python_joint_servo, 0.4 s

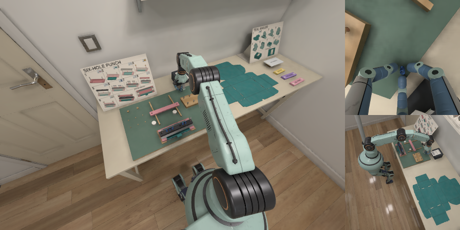R joints 16 61 42 4 67 -16, 641 -185 818, 1 1 -100, 100 -1 1, 21, tips 0 -19 147, 16 9 146, -16 9 146. Torso joints 233. Base. Head -26 56. Camera 39 179 1469, 51 -25 -83, -44 -90 0
arm.servo_j([0.275, 1.064, 0.741, 0.061, 1.170, -0.287])
arm.gripper.move(0.021)
arm.move_thumb(0.000, -0.019, 0.147)
arm.move_index(0.016, 0.009, 0.146)
arm.move_middle(-0.016, 0.009, 0.146)
torso.move(0.233)
base.move(0.000, 0.000, 0.000)
head.move(-0.453, 0.974)

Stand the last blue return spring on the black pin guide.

arm.servo_j([0.274, 1.063, 0.743, 0.061, 1.169, -0.287])
arm.gripper.move(0.006)
arm.move_thumb(0.000, -0.010, 0.147)
arm.move_index(0.009, 0.005, 0.147)
arm.move_middle(-0.010, 0.005, 0.146)
